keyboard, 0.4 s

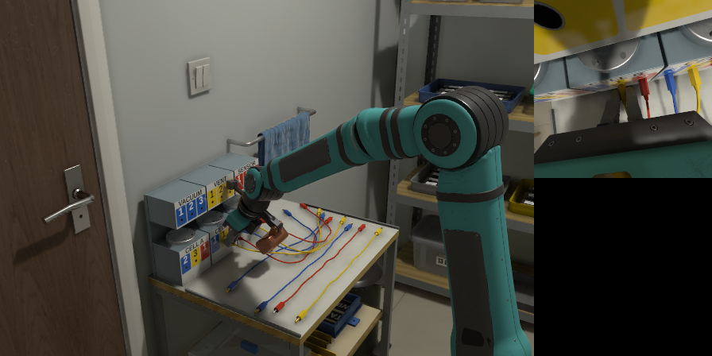R -115 711 1268, -43 85 29, 55 0 83, 12. Base. Camera 769, -1 39 92, 100 2 0

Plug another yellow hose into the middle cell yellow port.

> d7 s4 x12
